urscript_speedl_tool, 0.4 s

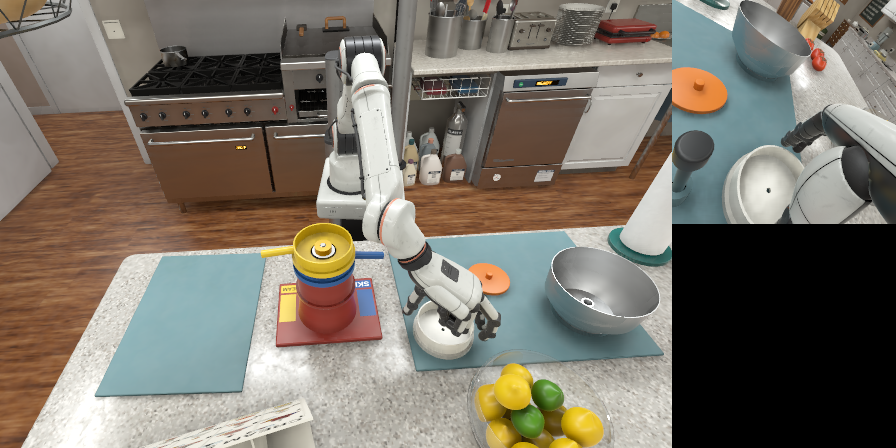R 219 673 479, 1 100 0, 94 -1 -34, 136, tips 21 -15 176, 34 143 179, 9 147 178, -14 57 94, -30 56 85. Base. Camera 1653, -2 64 77, 100 3 0

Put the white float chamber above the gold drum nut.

speedl(in_tool([0.000, 0.001, 0.019, 0.00, 0.00, 0.00]), a=5)
rq_move(8)
set_thumb([0.001, 0.016, 0.001])
set_index([-0.001, -0.008, 0.001])
set_middle([0.000, -0.005, -0.002])
set_ring([0.000, 0.000, 0.000])
set_little([0.000, 0.000, 0.000])
set_base([0.000, 0.000, 0.000])
